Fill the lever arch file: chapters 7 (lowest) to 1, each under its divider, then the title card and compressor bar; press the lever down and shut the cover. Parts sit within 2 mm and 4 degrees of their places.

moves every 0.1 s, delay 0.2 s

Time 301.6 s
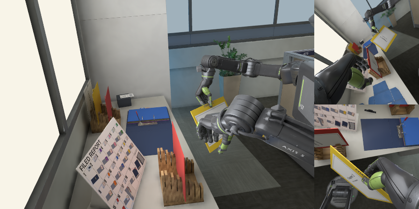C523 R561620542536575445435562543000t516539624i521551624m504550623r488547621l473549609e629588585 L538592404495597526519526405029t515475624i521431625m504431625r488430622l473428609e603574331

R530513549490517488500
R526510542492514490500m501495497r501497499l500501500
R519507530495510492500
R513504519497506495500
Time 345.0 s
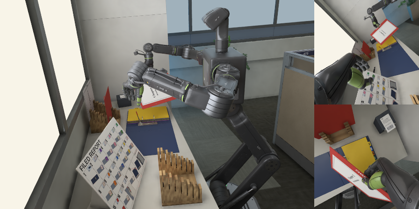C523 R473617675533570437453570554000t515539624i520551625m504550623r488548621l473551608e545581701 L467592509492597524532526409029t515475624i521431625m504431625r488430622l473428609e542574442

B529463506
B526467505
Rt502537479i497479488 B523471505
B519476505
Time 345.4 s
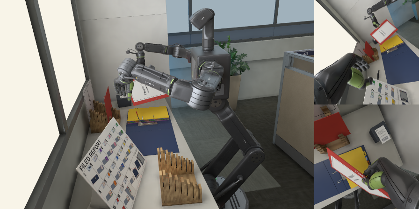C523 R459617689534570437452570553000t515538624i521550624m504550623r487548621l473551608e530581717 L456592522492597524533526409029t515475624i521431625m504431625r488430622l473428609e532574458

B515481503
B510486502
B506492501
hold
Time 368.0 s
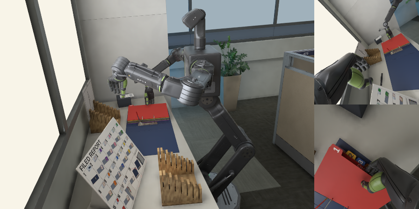C523 R466675692499557418490581557015t515531625i521562625m503560625r488560621l473562609e535589729 L451592528491597524534526410029t515475624i521431625m504431625r488430622l473428609e526574467

R496470509505497502500m500498500
R490463495506495504500m500497499
R483459488508492507500
R474459482510488510500
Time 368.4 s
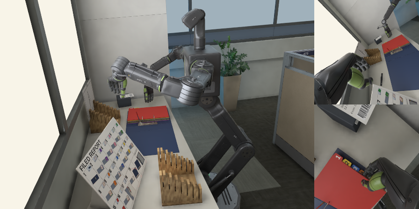C523 R463663699501564423485576563012t515533625i521560625m504561626r488561621l472563609e538585730 L451592529491597524534526410029t515475624i521431625m504431625r488430622l473428609e526574467

R468461477511485512500
R465462473512483513500
R465462472512482513500
R464463471512483514500e469502490
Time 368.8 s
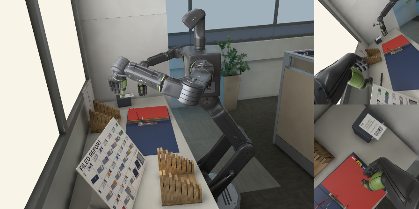C523 R450647691504577436460560569012t515533625i521560625m504560625r488561621l472563609e531586729 L451592529491597524534526410029t515475624i521431625m504431625r488430622l473428609e526574467

R463465471512483514500e467500488
R461467470512483514500
R460470469512483515500
R458471468512483515500
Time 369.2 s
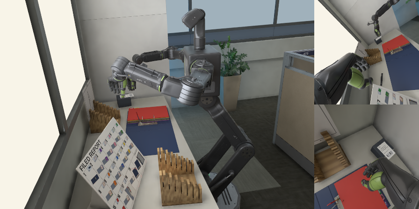C523 R436634681503587450435539565012t515533625i521560625m504560625r488561621l472563609e517587724 L451592529491597524534526410029t515475624i521431625m504431625r488430622l473428609e526574467

R457472467512484515500
R457473467511484516500
R458474467511484516500e470496476
R460476469512484516500e471492475
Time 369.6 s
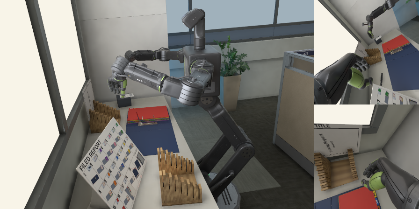C523 R417622668493594467415512551012t515533625i521560625m504560625r488561621l472563609e501587714 L451592529491597524534526410029t515475624i521431625m504431625r488430622l473428609e526574467

R462478470512484516500
R464480471512485517500
R466481472512486517500
R468483473512486517500
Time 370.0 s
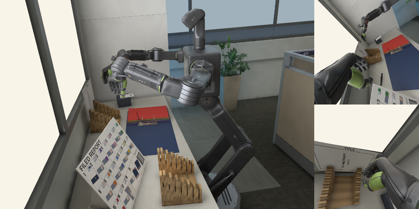C523 R398612655478596481406484529012t515533625i521560625m504560625r488561621l472563609e490584704 L451592528491597524534526410029t515475624i521431625m504431625r488430622l473428609e526574467

R470484474512486517500
R474487478511487515500
R478489482509489513500
R485492488506492510500
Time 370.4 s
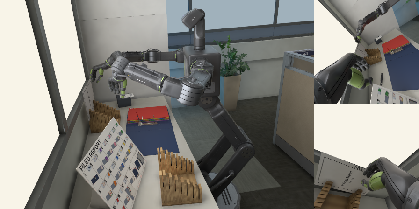C523 R383604643458591492409458504012t515533625i521560625m504560625r488561621l472563609e483584695 L451592528491597524534526410029t515475624i521431625m504431625r488430622l473428609e526574467

R491495493504495506500
R496497498502498503500
hold
hold
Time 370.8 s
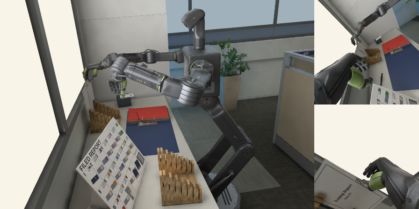C523 R376601638449586496415449490012t515533625i521560625m504560625r488561621l472563609e481584691 L451592528491597524534526410029t515475624i521431625m504431625r488430622l473428609e526574467

hold
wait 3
R502500502
hold
hold
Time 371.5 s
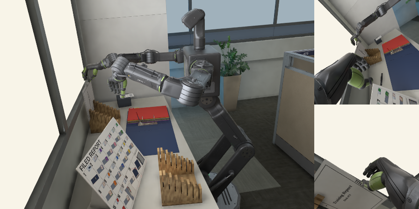C523 R376601639448585496415448490012t515533625i521560625m504560625r488561621l472563609e481584691 L451592528491597524534526410029t515475624i521431625m504431625r488430622l473428609e526574467

hold
R496505503499500501500
R492512505498501501500
R493515504498501501500
R496513502e499504497
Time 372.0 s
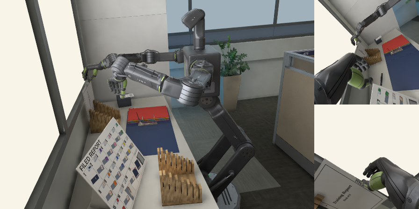C523 R375603639448585495415447491012t515533625i521560625m504560625r488561621l472563609e481586691 L451592528491597524534526410029t515475624i521431625m504431625r488430622l473428609e526574467

R498511501
R500510501
R502511500
R502510501t500505500i500497501m500495500r500496500l500494500
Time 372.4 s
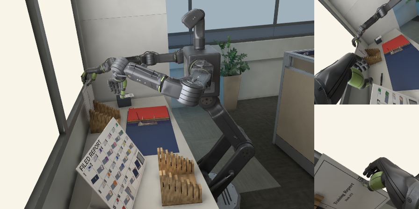C523 R372609640447585495416447492012t515533625i521560625m504560625r488561621l472563609e481588690 L451592528491597524534526410029t515475624i521431625m504431625r488430622l473428609e526574467

R502505501
Rt500505500i500496500m500495500l500494500
R501500501t500499500i500493500m500495500r500496500l500499500
Rm500495500r500496500
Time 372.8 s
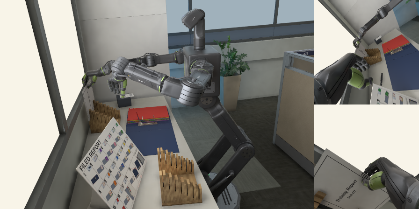C523 R373612640447585494416447492006t515536625i521558626m504556625r488557621l472559610e481590690 L451592528491597524534526410029t515475624i521431625m504431625r488430622l473428609e526574467

Rt500502500m500498500r500495500l501498499
Rt502519494i499493496m500498498r500494500
Rt504534485i499485492m501495496
Rt506543475i499480488m501491494r501494497l500498499
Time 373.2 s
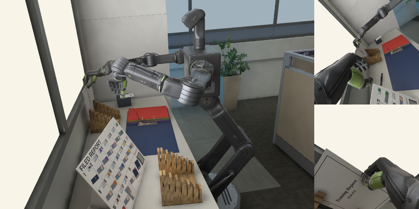C523 R373612640447585495416447492001t515536625i521553626m504552625r487553622l472558609e481590690 L451592528491597524534526410029t515475624i521431625m504431625r488430622l473428609e526574467

Rt506540477i499482491r501492496l500497499
Rm500490495r502491496
Rt506538478r502492496l501496499
Rr502491496
